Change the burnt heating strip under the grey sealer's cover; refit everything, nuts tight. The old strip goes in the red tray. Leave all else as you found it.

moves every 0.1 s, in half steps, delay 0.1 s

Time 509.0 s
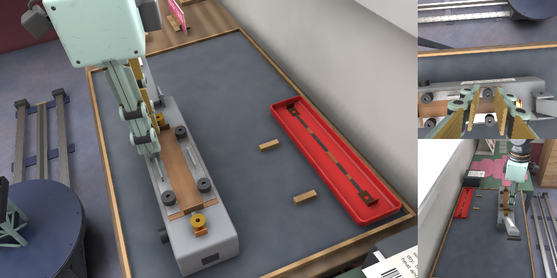C546 R465589341500600500479500598028e415398357

R500500500500418500500
R500500500500418500500
R500500500500418500500
R500500500500420500500
R500500500500420500500
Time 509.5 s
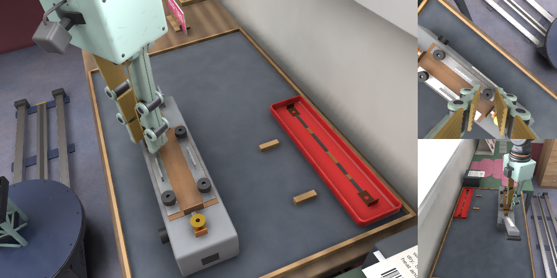C546 R465589341500600500417500556028e415398357

R500500500500418500500
R500500500500418500500
R500500500500418500500
R500500500500418500500
R500500500500420500500
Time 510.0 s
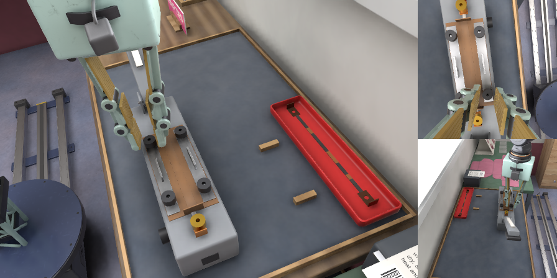C546 R465589342500600500401500484028e415398357

R500500500498420501500
R500500500500418500500
R500500500500418500500
R499500498500418500500
R500500500500420500500
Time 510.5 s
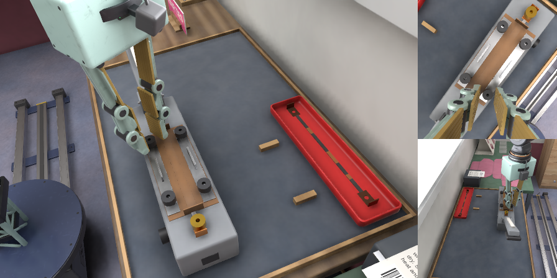C546 R465589341500600500439500421028e415398357

R500500500500420500500
R500500500500418500500
R500500500500418500500
R500500500500420500500
R500500500500418500500
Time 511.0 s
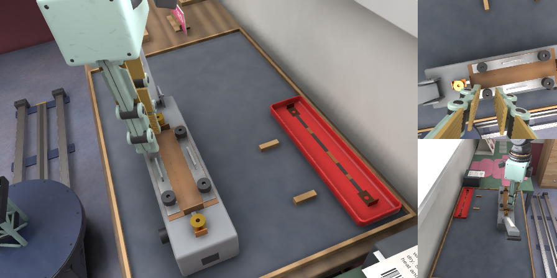C546 R465589341500600500509500400028e415398357

R500500500499418498500
R500500500499418498500
R500500500500420500500
R500500500500420500500
R500502500500418500500
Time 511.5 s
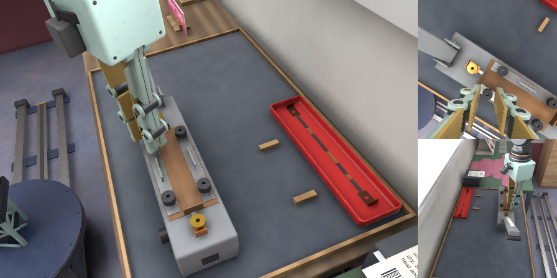C546 R465589341500600500575500434028e415398357

R500500500500418500500
R502500499500418500500
R500500500500418500500
R498498501500420500500
R500500500500420500500
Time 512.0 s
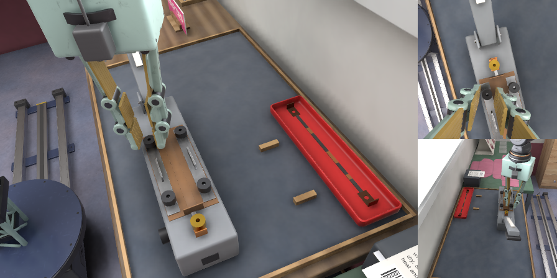C546 R465589341500600500600500504028e415398357

R500500500500418500500
R500500500500420500500
R500500500499446498500
R500500500499478498500
hold
